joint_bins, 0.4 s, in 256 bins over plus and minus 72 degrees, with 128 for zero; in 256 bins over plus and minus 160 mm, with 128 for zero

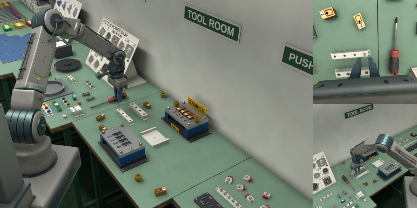R joints -5 44 -34 97 32 48 4, 571 -169 80, 0 0 -100, 72 69 1, 18. Torso joints 512. Base. Camera -789 -606 943, 83 15 -53, 18 -98 0

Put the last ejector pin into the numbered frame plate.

129 129 129 128 129 126 128 43 128 128 128 128
